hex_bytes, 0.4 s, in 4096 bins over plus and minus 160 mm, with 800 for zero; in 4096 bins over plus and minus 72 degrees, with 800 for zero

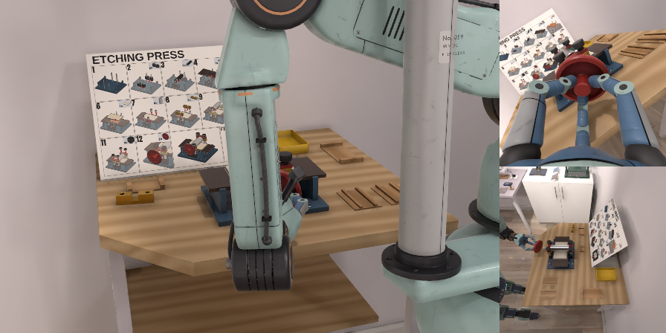R 36 401 874, 11 8 99, 54 83 -13, 19, tips 0 -18 146, 15 9 146, -15 8 145. Base. Camera 482, -1 36 93, 100 2 0

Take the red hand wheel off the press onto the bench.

6F67C47CE5D893AAD9F8B8008347D37C07DF7C08417DA7C0800800800
